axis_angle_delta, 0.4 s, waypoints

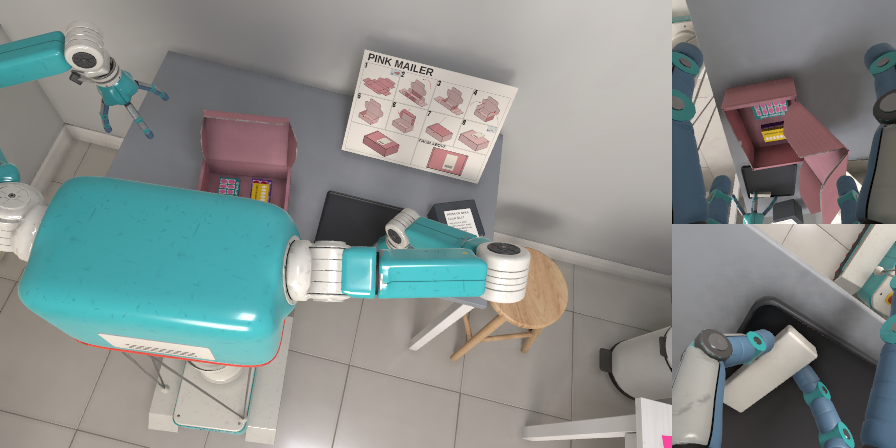R 231 -453 18, 1 -1 -100, 31 95 0, 23, tips 0 -18 123, 87 0 116, 0 18 123, -88 0 115. L 393 197 285, 6 -19 -98, 78 63 -7, 126, tips 0 72 123, 73 0 123, 0 -73 123, -73 0 123. Base. Camera -271 -241 1256, 43 -5 -90, 11 -99 10

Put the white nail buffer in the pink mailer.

right position: 0.1 0.0 1.4; gripper: 0.8; thumb: 0.0 1.1 -0.5; index: -0.4 0.0 0.3; middle: 0.0 -1.6 -0.8; ring: 0.9 0.0 0.5
left position: 0.0 0.0 0.0; rotation: 0.03 -0.46 0.89 0.2; index: -0.1 0.0 0.0; middle: 0.0 0.1 0.0; ring: 0.0 0.0 0.0
